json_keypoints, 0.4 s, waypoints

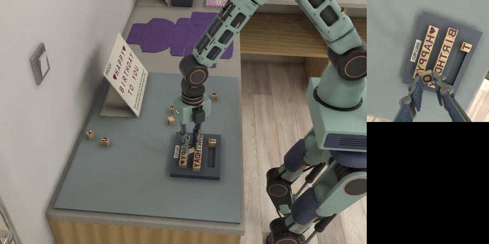R 484 131 905, 1 1 -100, -84 -55 -1, 23. Base. Camera 437 1048 1793, 6 -75 -65, -100 -8 1
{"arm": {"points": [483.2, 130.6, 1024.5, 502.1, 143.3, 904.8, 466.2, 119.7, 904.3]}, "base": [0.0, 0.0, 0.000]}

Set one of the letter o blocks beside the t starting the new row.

{"arm": {"points": [420.7, 74.5, 1003.5, 437.4, 74.3, 883.4, 403.3, 72.6, 883.5]}, "base": [-0.1, 0.2, 0.000]}
